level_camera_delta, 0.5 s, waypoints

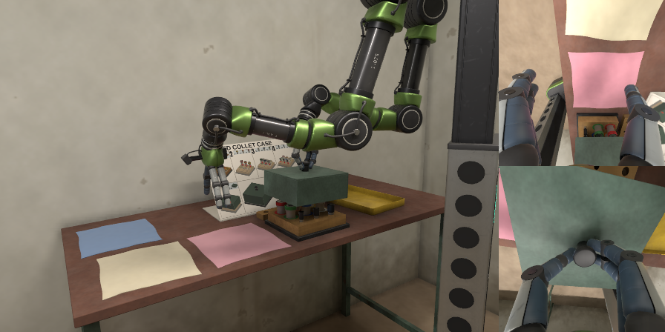R 177 254 1224, 0 100 0, 72 0 69, 14, tips 0 -15 144, 12 16 146, -12 17 146. L -110 281 980, 0 100 0, -40 0 92, 126, tips 0 75 145, 12 -74 147, -12 -74 147. Base. Camera 474, -1 20 98, 100 4 0

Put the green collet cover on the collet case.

R499543499504500495486t500512495i500491497m500488496 L500500500 B500500500
